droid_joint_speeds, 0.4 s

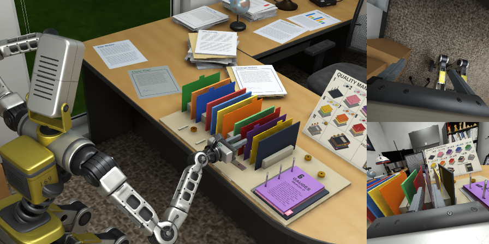R joints 11 49 3 113 3 -40 45, 564 -431 867, 97 -22 0, -22 -97 0, 22. L joints -3 115 29 117 -56 99 -143, 309 331 919, 0 0 -100, 0 -100 0, 110. Torso joints 182. Base. Camera -665 -1153 1972, 62 51 -59, 65 -76 2

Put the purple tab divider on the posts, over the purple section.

[0.30, -0.05, -0.20, -0.30, 0.02, 0.09, -0.07, 0.80, 0.00, 0.00, 0.00, 0.00, 0.00, 0.00, 0.00, 0.00, 0.000, 0.000, 0.000, 0.000]
